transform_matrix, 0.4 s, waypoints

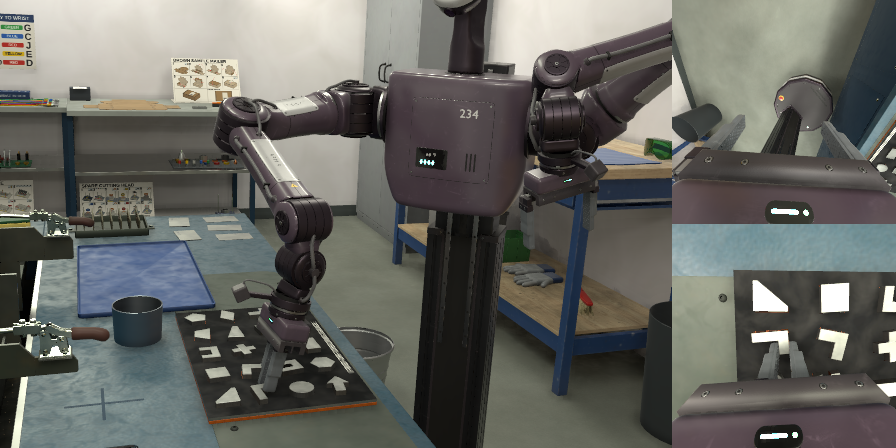R 548 -179 27, 18 -17 -97, -69 -72 0, 14. L 267 236 281, -25 8 -96, 64 -73 -23, 110. Base. Camera 1620 348 621, -90 -35 -26, -37 93 4
right matrix: 0.697 -0.695 0.179 0.548 -0.673 -0.719 -0.172 -0.179 0.249 -0.001 -0.969 0.027; gripper: 0.014
left matrix: 0.723 0.643 -0.253 0.267 0.678 -0.731 0.080 0.236 -0.133 -0.229 -0.964 0.281; gripper: 0.110
base: 0.000 0.000 0.000

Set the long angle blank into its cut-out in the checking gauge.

right matrix: 0.699 -0.692 0.181 0.547 -0.671 -0.722 -0.168 -0.179 0.247 -0.004 -0.969 0.026; gripper: 0.029
left matrix: 0.723 0.642 -0.254 0.267 0.678 -0.731 0.082 0.236 -0.132 -0.231 -0.964 0.281
base: -0.001 0.000 0.000
